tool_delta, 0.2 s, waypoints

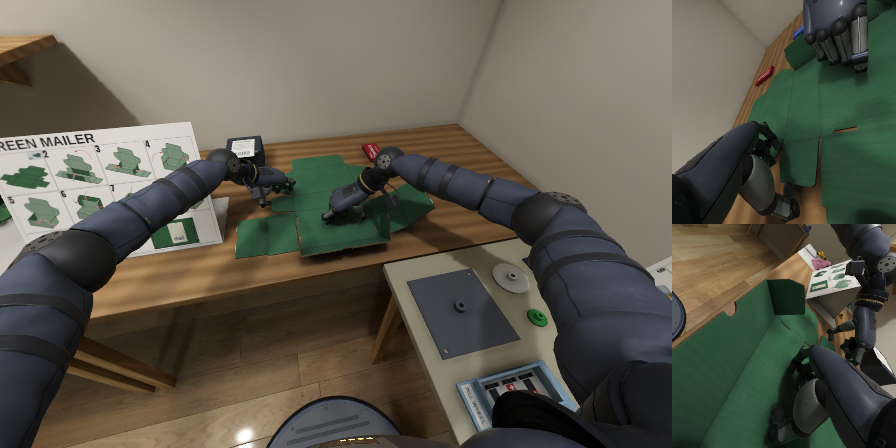R 23 514 478, -2 100 8, -99 0 -15, 34, tips 15 12 109, 16 79 109, 6 44 75, -10 40 66, -21 39 59. L -175 501 568, -3 99 16, -73 9 -67, 33, tips 15 -13 109, 16 -79 109, 6 -44 74, -10 -40 66, -21 -39 60. Base. Head -11 47. Camera 515, 0 73 68, 100 0 0

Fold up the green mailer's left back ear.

R503494518500502500509t504493500i499505502m500500500r500500500l500500500 L502489486500500500497t503497499i500500500m500500500r500500500l500500500 B500500500
